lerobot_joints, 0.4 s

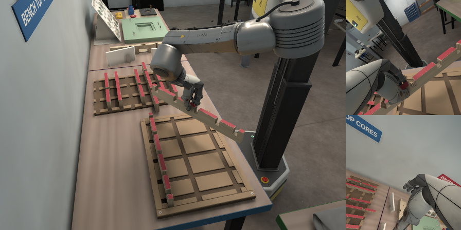R joints 91 56 -52 103 -107 96 -117, 597 -109 1356, 0 0 -100, 100 0 0, 104, tips 9 -10 133, 25 112 135, 7 113 135, -11 113 131. L joints 33 85 -50 111 117 -81 -106, 406 436 997, 1 1 -100, 68 74 1, 10, tips 16 -37 134, 25 -63 135, 7 -63 135, -11 -61 131. Torso joints 875. Base. Camera 428 1145 1526, 5 -78 -63, -100 -6 -1
{"right_j1.pos": 90.8, "right_j2.pos": 56.2, "right_j3.pos": -52.3, "right_j4.pos": 103.5, "right_j5.pos": -107.3, "right_j6.pos": 96.0, "right_j7.pos": -116.7, "right_grip.pos": 100, "right_thumb_x.pos": 8.8, "right_thumb_y.pos": -10.0, "right_thumb_z.pos": 133.1, "right_index_x.pos": 24.9, "right_index_y.pos": 112.2, "right_index_z.pos": 134.9, "right_middle_x.pos": 6.5, "right_middle_y.pos": 112.7, "right_middle_z.pos": 135.3, "right_ring_x.pos": -11.4, "right_ring_y.pos": 113.1, "right_ring_z.pos": 131.3, "left_j1.pos": 32.8, "left_j2.pos": 84.9, "left_j3.pos": -50.4, "left_j4.pos": 111.5, "left_j5.pos": 117.4, "left_j6.pos": -80.6, "left_j7.pos": -106.3, "left_grip.pos": 9, "left_thumb_x.pos": 16.4, "left_thumb_y.pos": -37.0, "left_thumb_z.pos": 133.8, "left_index_x.pos": 24.7, "left_index_y.pos": -63.3, "left_index_z.pos": 135.2, "left_middle_x.pos": 6.6, "left_middle_y.pos": -62.8, "left_middle_z.pos": 134.9, "left_ring_x.pos": -11.4, "left_ring_y.pos": -61.3, "left_ring_z.pos": 131.3, "t1.pos": 874.7, "forward.pos": 0.0, "left.pos": 0.0, "turn_left.pos": 0.0}

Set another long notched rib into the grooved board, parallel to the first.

{"right_j1.pos": 90.8, "right_j2.pos": 56.1, "right_j3.pos": -52.3, "right_j4.pos": 103.3, "right_j5.pos": -107.3, "right_j6.pos": 96.0, "right_j7.pos": -116.9, "right_grip.pos": 100, "right_thumb_x.pos": 8.8, "right_thumb_y.pos": -9.9, "right_thumb_z.pos": 133.1, "right_index_x.pos": 24.9, "right_index_y.pos": 112.2, "right_index_z.pos": 134.9, "right_middle_x.pos": 6.5, "right_middle_y.pos": 112.7, "right_middle_z.pos": 135.4, "right_ring_x.pos": -11.4, "right_ring_y.pos": 113.0, "right_ring_z.pos": 131.4, "left_j1.pos": 26.4, "left_j2.pos": 91.6, "left_j3.pos": -53.7, "left_j4.pos": 121.9, "left_j5.pos": 107.0, "left_j6.pos": -86.8, "left_j7.pos": -128.9, "left_grip.pos": 0, "left_thumb_x.pos": 16.3, "left_thumb_y.pos": -58.0, "left_thumb_z.pos": 126.8, "left_index_x.pos": 22.6, "left_index_y.pos": -51.0, "left_index_z.pos": 131.2, "left_middle_x.pos": 5.9, "left_middle_y.pos": -57.1, "left_middle_z.pos": 132.1, "left_ring_x.pos": -11.3, "left_ring_y.pos": -57.5, "left_ring_z.pos": 129.9, "t1.pos": 874.4, "forward.pos": 0.0, "left.pos": 0.1, "turn_left.pos": 0.0}
